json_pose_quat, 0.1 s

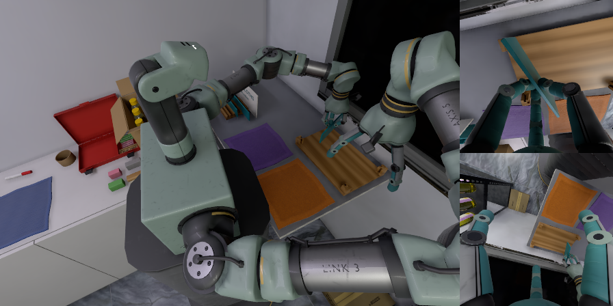R 444 -89 396, 0 0 -100, 0 100 0, 142, tips 0 -82 147, 71 41 147, -71 41 147. L 624 266 123, 1 -1 -100, 50 -87 1, 1, tips 0 11 146, 5 -4 146, -6 -4 146. Base. Camera 93 -338 851, 8 64 -77, 96 -25 -12
{"right": {"position": [0.444, -0.089, 0.396], "rotation": [0.002, -0.001, -1.000, 0.001], "gripper": 0.142, "thumb": [0.000, -0.082, 0.147], "index": [0.071, 0.041, 0.147], "middle": [-0.071, 0.041, 0.147]}, "left": {"position": [0.624, 0.266, 0.123], "rotation": [0.007, 0.966, 0.259, 0.002], "gripper": 0.001, "thumb": [0.000, 0.011, 0.146], "index": [0.005, -0.004, 0.146], "middle": [-0.006, -0.004, 0.146]}, "base": [0.000, 0.000, 0.000]}

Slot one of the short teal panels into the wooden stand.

{"right": {"position": [0.443, -0.090, 0.396], "rotation": [0.001, -0.001, -1.000, 0.000]}, "left": {"position": [0.624, 0.266, 0.124], "rotation": [0.006, 0.966, 0.259, 0.002], "gripper": 0.017, "thumb": [0.002, -0.012, 0.132], "index": [-0.015, 0.013, 0.129], "middle": [0.013, 0.012, 0.130]}, "base": [-0.008, -0.004, -0.111]}
